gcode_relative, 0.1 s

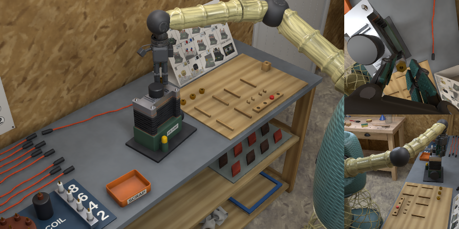R 832 -36 240, 0 0 -100, 53 -85 0, 34. Camera 92 1217 1197, 38 -69 -62, -88 -48 -1

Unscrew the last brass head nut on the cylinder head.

G91 G1 X-0.1 Y0.3 Z0.3 A0.0 B0.0 C-3.7 S34.2
